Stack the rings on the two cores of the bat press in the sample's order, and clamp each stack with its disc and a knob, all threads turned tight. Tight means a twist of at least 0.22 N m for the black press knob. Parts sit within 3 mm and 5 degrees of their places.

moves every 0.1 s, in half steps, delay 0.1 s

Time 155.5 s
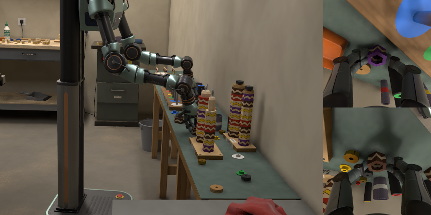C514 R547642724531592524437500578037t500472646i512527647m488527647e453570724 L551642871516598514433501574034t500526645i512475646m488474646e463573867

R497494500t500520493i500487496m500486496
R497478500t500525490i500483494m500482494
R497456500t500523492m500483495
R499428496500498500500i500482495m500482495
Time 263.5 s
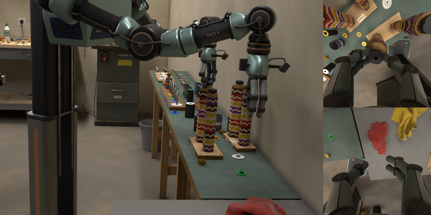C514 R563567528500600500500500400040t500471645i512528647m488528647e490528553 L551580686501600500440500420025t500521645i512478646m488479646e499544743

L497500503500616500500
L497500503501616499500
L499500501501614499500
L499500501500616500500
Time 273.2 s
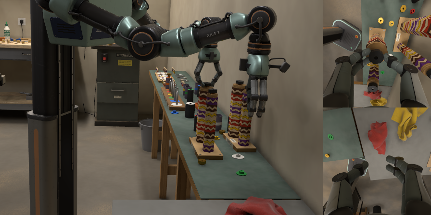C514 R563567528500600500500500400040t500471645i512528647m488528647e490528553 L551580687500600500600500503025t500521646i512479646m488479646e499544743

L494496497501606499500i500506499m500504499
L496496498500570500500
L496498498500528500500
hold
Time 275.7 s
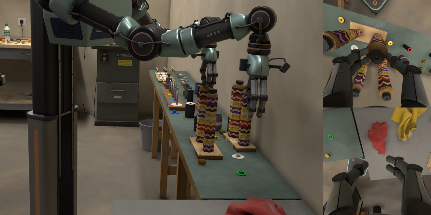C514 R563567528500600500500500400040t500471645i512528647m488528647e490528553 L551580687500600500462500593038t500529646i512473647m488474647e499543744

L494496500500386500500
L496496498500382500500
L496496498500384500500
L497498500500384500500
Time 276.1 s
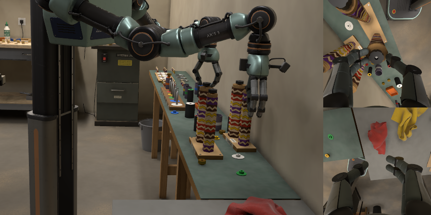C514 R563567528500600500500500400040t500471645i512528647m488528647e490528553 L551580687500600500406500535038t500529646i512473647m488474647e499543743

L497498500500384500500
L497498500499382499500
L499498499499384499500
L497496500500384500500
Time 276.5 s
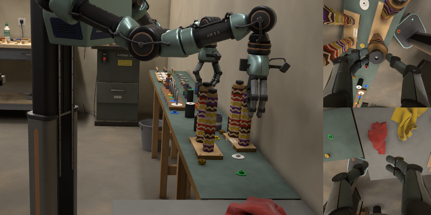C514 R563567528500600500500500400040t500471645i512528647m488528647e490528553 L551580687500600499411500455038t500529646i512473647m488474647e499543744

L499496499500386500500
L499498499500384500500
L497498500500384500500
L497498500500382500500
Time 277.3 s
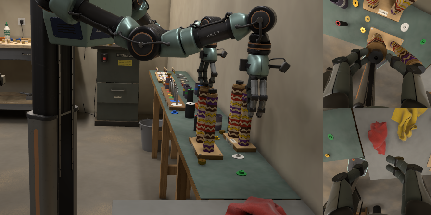C514 R563567528500600500500500400040t500471645i512528647m488528647e490528553 L551580686500600500541500409038t500529646i512473647m488474647e499545742

hold
Lt500495500i500505500m500505500
L496496501500502500500t500494500i500506500m500506500
L496496501500504500500t500494500
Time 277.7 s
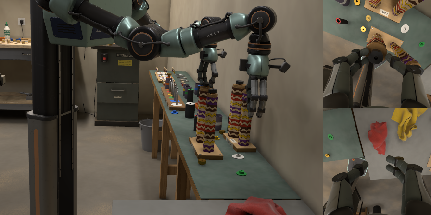C514 R563567528500600500500500400040t500471645i512528647m488528647e490528553 L551580686500600500543500410037t500528646i512473647m488474647e499545742

L497498500500506500500t500496499i500503499m500503499
L496498498499506499500t500492497i500506498m500506498
L496498498499506499500t500495498i500503499m500504499
L497498500500510500500i500504499m500505499
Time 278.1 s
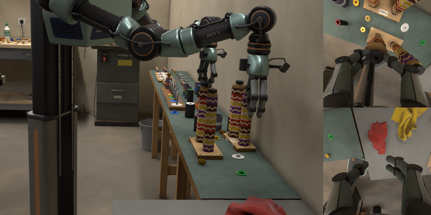C514 R563567528500600500500500400040t500471645i512528647m488528647e490528553 L551580686500600500540500408027t500522645i512478647m488478647e499544742

L497496500500520500500t500495498i500505498m500505498
L496496498501554499500m500506498
L496498498501590499500t500493498i500506498m500507498
L496496498500612500500t500492498i500506499m500507498
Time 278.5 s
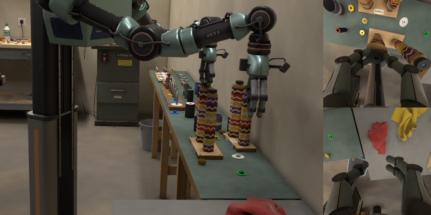C514 R563567528500600500500500400040t500471645i512528647m488528647e490528553 L551580686500600500522500403026t500522645i512479646m488479646e499544743

L496496498500616500500t500491498i500507499m500508498
L494496500500616500500
L494498500500616500500t500491497i500507498
L497498500500616500500t500492497
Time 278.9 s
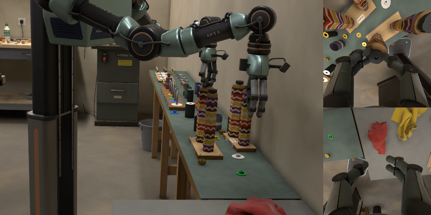C514 R563567528500600500500500400040t500471645i512528647m488528647e490528553 L551580686500600500438500422025t500521645i512479647m488479646e499544742

L497498500500618500500t500493498i500506498m500507498
L496498501499614499500t500494498i500505499
L497498500499614499500t500493498
L497498500501614499500
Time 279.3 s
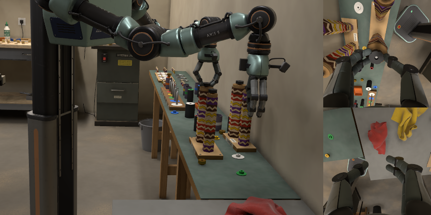C514 R563567528500600500500500400040t500471645i512528647m488528647e490528553 L551580687500600499400500493025t500522645i512479646m488479646e499543743

L497498500501616499500
L497496500501618499500
L497498500500614500500t500494498i500504499m500505499
L497498500500616500500
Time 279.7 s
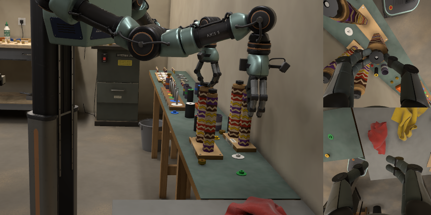C514 R563567528500600500500500400040t500471645i512528647m488528647e490528553 L551580687500600500427500568026t500522645i512479647m488479646e499543744

L499498501500616500500
L497498500501614499500
L499498499501614499500t500495498i500503499m500504499
L499498499500616500500t500496499i500502499m500503499
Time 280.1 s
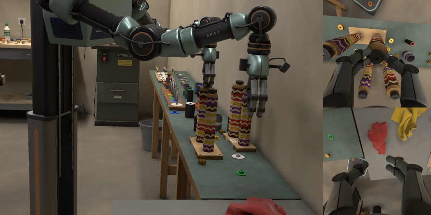C514 R563567528500600500500500400040t500471645i512528647m488528647e490528553 L551580687500600500489500599026t500522645i512479647m488479647e499543744

L499498499500616500500t500494498
L499498499500616500500t500492498i500504499m500504499
L499498499500614500500t500491497i500506498m500506498
L499498499500614500500t500490497m500507498
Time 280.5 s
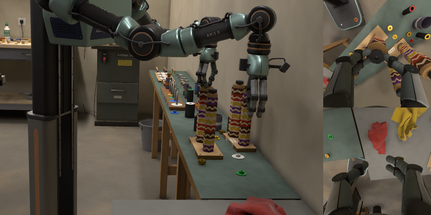C514 R563567528500600500500500400040t500471645i512528647m488528647e490528553 L551580687500600500573500568026t500522645i512479646m488479647e499544743

L497498497501616499500
L497498497500614497500t500491497
L497498497500616500500
L497496497500616500500
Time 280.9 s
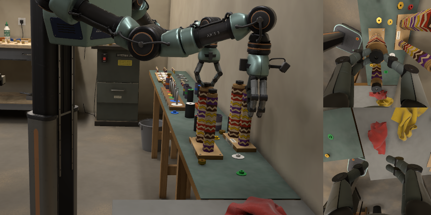C514 R563567528500600500501500400040t500471645i512528647m488528647e490528553 L551580687501600500600499493025t500521645i512479646m488479647e499544743

L497498497500608500500t500493498m500506498
L496498498500570500500t500494499i500505499m500505499
L496496498500528500500t500494498m500506498
hold
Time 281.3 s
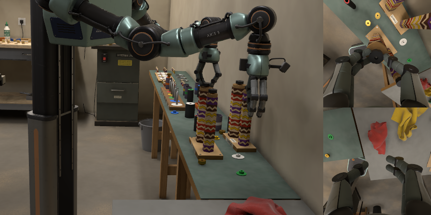C514 R563567528500600500500500400040t500471645i512528647m488528647e490528553 L551580687500600500578500437026t500522645i512479646m488479647e499545742

Lt500495499i500505499m500505499
Lt500496499i500504499m500504499
L497498500500498497500t500499500i500501500m500501500
L497498500500494497500t500501500i500499500m500499500
L497498500500488500500t500502500i500498500m500498500
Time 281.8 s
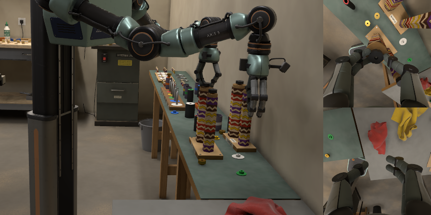C514 R563567528500600500500500400040t500471645i512528647m488528647e490528553 L551580687501600500578499437027t500522646i512478647m488478647e499544742

L497498500500476500500t500504500i500497500m500497500
L497498500500444500500t500504500i500496500m500496500
L496498501500408500500i500496500
L496498501499388501500
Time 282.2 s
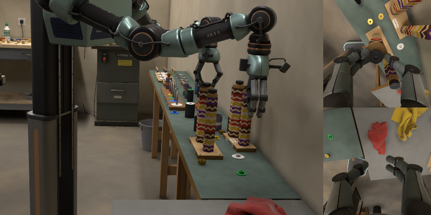C514 R563567528500600500500500400040t500471645i512528647m488528647e490528553 L552580687501600500593499462034t500526646i512475647m488475647e499544743

L496496501500386500500t500501500i500499500
L496496501500386500500t500501500
L496498501500386500500t500501500
L496498501500382500500
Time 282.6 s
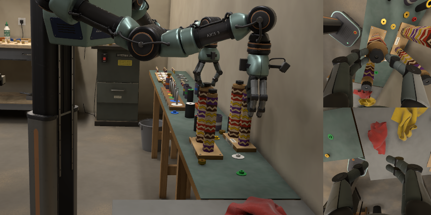C514 R563567528500600500500500400040t500471645i512528647m488528647e490528553 L551580687501600500591500541037t500527646i512473647m488473647e499544743

L496498501500384500500
L496498501500384500500
L496498501500384500500
L496496501500386500500
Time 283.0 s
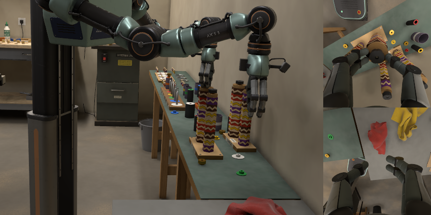C514 R563567528500600500500500400040t500471645i512528647m488528647e490528553 L551580687500600500532500595038t500528646i512473647m488473647e499544743

L494496500499384499500
L494498500499384499500
L494498500500384500500
L496498498499384501500
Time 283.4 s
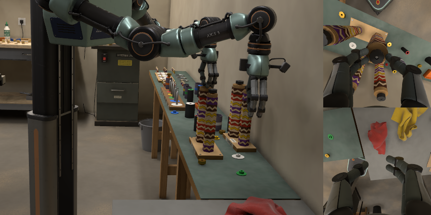C514 R563567528500600500500500400040t500471645i512528647m488528647e490528553 L551580687501600500452500588038t500528646i512473647m488473647e499543744

L496496498499384501500
L497498500500386500500
L497498500500386500500
L496498498500384500500
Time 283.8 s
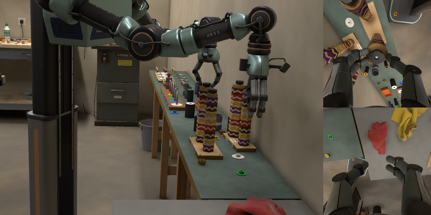C514 R563567528500600500500500400040t500471645i512528647m488528647e490528553 L551580687500600500406500535038t500528646i512473647m488473647e499543744

L496496498500384500500
L497496497500382500500
L497498500500386500500
L497498500500384500500
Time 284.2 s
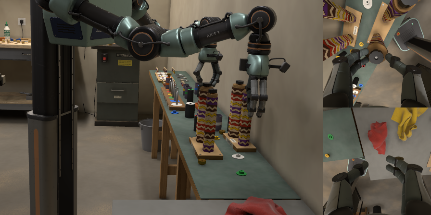C514 R563567528500600500500500400040t500471645i512528647m488528647e490528553 L551580686500600500411500455038t500528646i512473647m488473647e499544743

L497498500500384500500
L499498499500386500500
L497498500500384500500
L497498500500382500500
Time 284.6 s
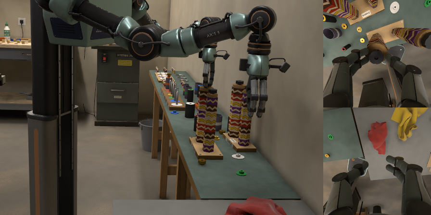C514 R563567528500600500500500400040t500471645i512528647m488528647e490528553 L551580686500600499482499402038t500528646i512473647m488473647e499544743

L497496500500390500500
L497498500500432500500
hold
L497498500500496500500
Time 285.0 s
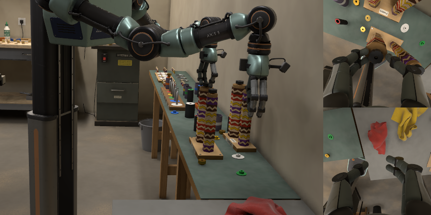C514 R563567528500600500500500400040t500471645i512528647m488528647e490528553 L551580686500600500543500409038t500528646i512473647m488473647e499544742

hold
hold
Lt500495500i500505500m500505500
L496498501501502499500m500506500
L496498501501504499500t500495500i500505500
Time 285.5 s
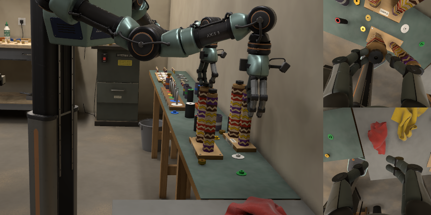C514 R563567528500600500500500400040t500471645i512528647m488528647e490528553 L551580686500600499543500410036t500527646i512474647m488474647e499545742

L496498498500506500500t500497499i500502499m500503499
L497496500500506500500t500492497i500506498m500507498
L497496500500506500500t500489496i500509497m500509497
L497496500500510500500
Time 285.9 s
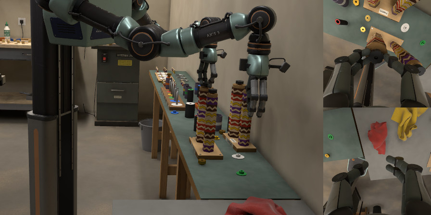C514 R563567528500600500500500400040t500471645i512528647m488528647e490528553 L551580686500600500540500408027t500522645i512477646m488478647e499545742

L496496498500520500500t500489497m500509497
L496496498500554497500i500509498
L494496500500590497500
L496496501500610500500
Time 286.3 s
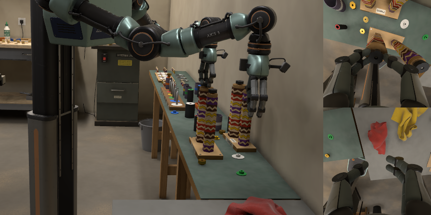C514 R563567528500600500500500400040t500471645i512528647m488528647e490528553 L551580686500600500529500404025t500521645i512478646m488479646e499545742

L496498501501616501500
L497498500500616500500t500491497i500507498m500508498
L497496500500616500500t500492497i500506498m500507498
L496496501500616500500
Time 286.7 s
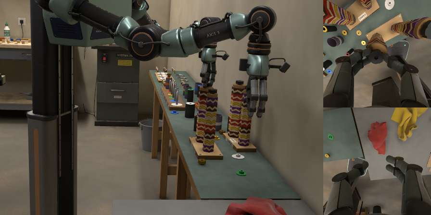C514 R563567528500600500500500400040t500471645i512528647m488528647e490528553 L551580686500600500446500416025t500521645i512479646m488479646e499544743

L497498500501614499500t500493497i500505498m500506498
L497498500501616499500t500493498i500505499
L497496500500616500500t500492498
L497496500500616500500t500490497i500506499m500507498
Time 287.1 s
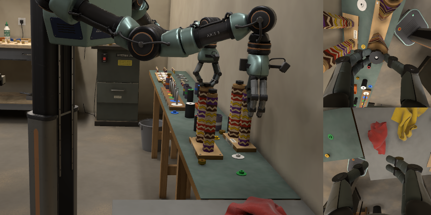C514 R563567528500600500500500400040t500471645i512528647m488528647e490528553 L551580687500600500402500483025t500522645i512479646m488479646e499544743

L497498500500616500500i500507498
L497498500500618500500
L497496500500614500500i500506498
L497496500500616500500t500491497m500506498
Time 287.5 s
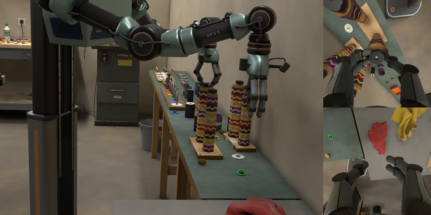C514 R563567528500600500501500400040t500471645i512528647m488528647e490528553 L551580687500600500420500560025t500522645i512479646m488480646e499543743

L497498500500616500500
L497498500501614499500i500505499
L499496499501616499500
L499496499500614500500
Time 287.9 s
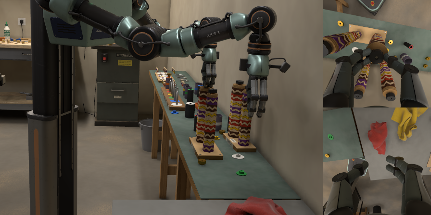C514 R563567528500600500500500400040t500471645i512528647m488528647e490528553 L551580687500600500480500598025t500522645i512479646m488480646e499543744

L499498499500618500500
L499498499500616500500
L497498497500616500500
L497498497500616500500t500492498
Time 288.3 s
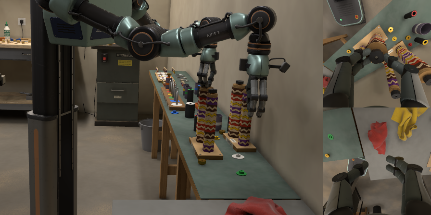C514 R563567528500600500500500400040t500471645i512528647m488528647e490528553 L551580687500600500557500582025t500522645i512479647m488479646e499544743

L497498497500616500500m500505499
L496498498501614499500
L496498498500614497500
L496498498500618500500
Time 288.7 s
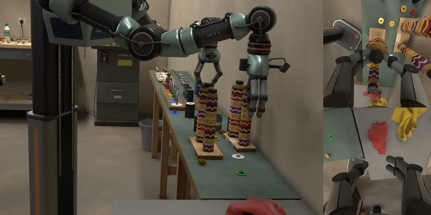C514 R563567528500600500500500400040t500471645i512528647m488528647e490528553 L551580687500600500600500504025t500522645i512479647m488479647e499545742

L496498498500608500500t500493498
L496498498500570500500t500494498i500505499m500505499
Li500504499m500504499
hold
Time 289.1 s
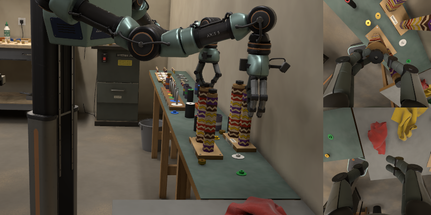C514 R563567528500600500500500400040t500471645i512528647m488528647e490528553 L551581687500600500578500438025t500521645i512479647m488479647e499545742

Lt500495499
Lt500496499i500503499m500503499
L497498500500498500500t500499500i500501500m500501500
L497498500500494500500t500501500i500499500m500499500
L497498500500488500500t500502500i500498500m500498500
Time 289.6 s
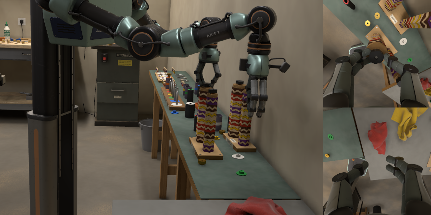C514 R563567528500600500500500400040t500471645i512528647m488528647e490528553 L551580687500600500578500437027t500522646i512478647m488478647e499545742

L497498500500478500500t500503500i500497500m500497500
L497498500500444500500t500504500i500495500m500496500
L497498500500410500500t500504500m500496500
L497496503500394500500i500498500
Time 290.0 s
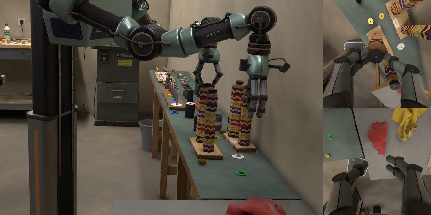C514 R563567528500600500500500400040t500471645i512528647m488528647e490528553 L551581686500600500592500462034t500526646i512474647m488475647e499545742

L497496503500388500500
L496498501500388500500
L496498501500386500500
L496498501500386500500
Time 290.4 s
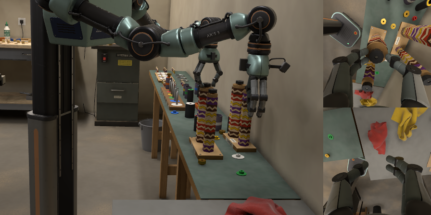C514 R563567528500600500500500400040t500471645i512528647m488528647e490528553 L551580687500600500596500529037t500528646i512473647m488473647e499544743

L496498501500386500500
L494498500500388500500
L496496501500386500500
L496496501500386500500
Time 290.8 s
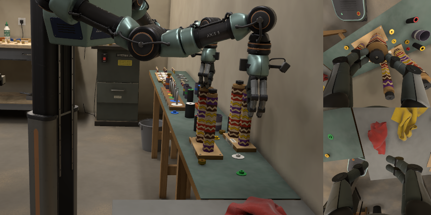C514 R563567528500600500500500400040t500471645i512528647m488528647e490528553 L551581687500600500536500593038t500528646i512473647m488473647e499544743

L496498501500386500500
L494498500500390500500
L494498500500386500500
L494496500500386500500
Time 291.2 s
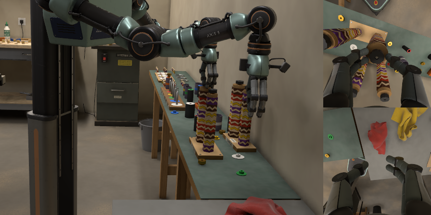C514 R563567528500600500500500400040t500471645i512528647m488528647e490528553 L551581687500600500458500591038t500528646i512473647m488473647e499543744

L496496498500388500500
L496498498500388500500
L496498498499388499500
L497498500500386500500
